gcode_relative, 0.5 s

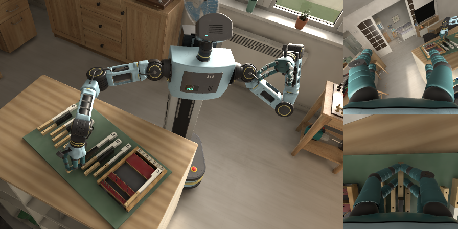R 478 -600 56, 26 -25 -93, -70 -71 0, 0, tips 19 -6 130, 19 6 130, -19 11 131, -19 -12 131. L 279 256 440, 74 -67 -8, -63 -65 -42, 112, tips 19 66 131, 19 -66 131, -19 -66 131, -19 66 131. Base. Camera 1109 -341 1184, -63 14 -76, 8 99 12

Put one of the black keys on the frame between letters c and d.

T1 G91 G1 X46.8 Y76.0 Z33.1
T1 M100 (thumb) 0.0 6.0 -4.9
T1 M100 (index) 0.0 -8.0 -8.0
T1 M100 (middle) 0.0 -8.9 -8.0
T1 M100 (ring) 0.0 8.8 -7.9
